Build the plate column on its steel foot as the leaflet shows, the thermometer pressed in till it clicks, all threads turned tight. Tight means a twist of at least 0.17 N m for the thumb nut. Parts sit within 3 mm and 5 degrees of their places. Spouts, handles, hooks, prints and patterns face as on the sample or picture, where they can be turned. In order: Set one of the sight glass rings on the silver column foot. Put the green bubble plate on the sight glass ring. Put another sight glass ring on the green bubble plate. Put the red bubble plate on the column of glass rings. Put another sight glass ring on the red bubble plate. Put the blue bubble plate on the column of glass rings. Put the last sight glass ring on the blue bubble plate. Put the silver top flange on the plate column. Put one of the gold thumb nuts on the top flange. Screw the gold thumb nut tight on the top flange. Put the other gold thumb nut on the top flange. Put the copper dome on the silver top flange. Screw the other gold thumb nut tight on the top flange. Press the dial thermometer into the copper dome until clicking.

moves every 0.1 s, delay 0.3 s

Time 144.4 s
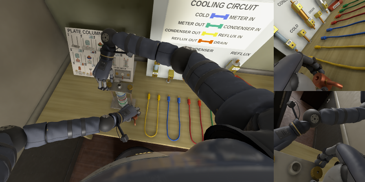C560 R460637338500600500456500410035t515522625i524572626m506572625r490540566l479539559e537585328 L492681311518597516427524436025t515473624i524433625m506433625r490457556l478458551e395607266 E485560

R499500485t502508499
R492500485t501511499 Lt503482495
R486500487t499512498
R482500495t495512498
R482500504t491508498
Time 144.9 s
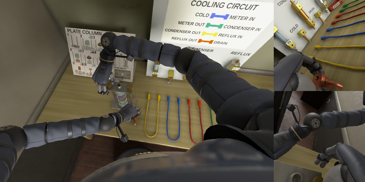C560 R460637332500600500456501410043t517514625i524572626m506572625r490540566l479539559e540585327 L492681311518597516427524436025t515473624i524433625m506433625r490457556l478458551e394607266 E485560

R488500512t491502500
R497501516t493497501
R504501515t497494501
R509500512t500492501
R513499506t502492501
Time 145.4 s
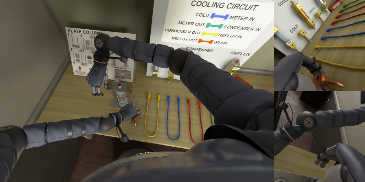C560 R454637331501600500456500410027t515530622i524572626m506572625r490540566l479539559e534585327 L492681311518597516427525436025t516473624i524433625m506433625r490457556l478458551e395607266 E485560

R515500502t504491502 Lt500482495
R515501496t508493502
R513500493t511496502
R506499501t510501501
R499499511t507504500
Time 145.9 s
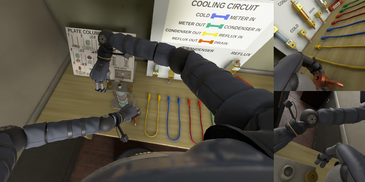C560 R458637336500600500456500410035t507522623i524572626m506572625r490540566l479539559e537585327 L492681311519597516427525436025t516473624i524433625m506433625r490457556l478458551e396607266 E485560

R496499511t502503499
Rt498503499
Rt496502500
Rt497501500
hold
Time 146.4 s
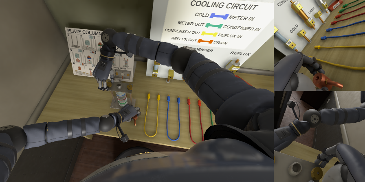C560 R460637339500600500456500410037t519520625i524572626m506572625r490540566l479539559e537584328 L492681311518597516427524436025t515473624i524433625m506433625r490457556l478458551e395607266 E485560

hold
R499500500500482500500t500501500i500499500m500499501
R500500500500464500500e463486498
R499500499500458500500
R499500499500458500500t500504500i500494500m500496500e458478494
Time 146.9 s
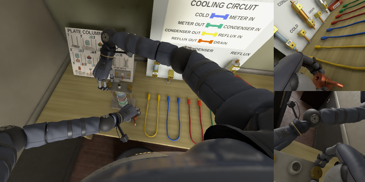C560 R460637339500600500456500410035t515521625i524572626m506572625r490540566l479539559e537584328 L492681311518597516427524436025t515473624i524433625m506433625r490457556l478458551e395607266 E485560

R500499499500457500500t500511500i500494500m500492500e460474493
R501499501501460500500i500493500m500494500
R500500500500475500500t499505500i500494500m500494500
R500500500t500506498i499494498m500496498
Rt501519493i498489496m499491496r500501498l500500498
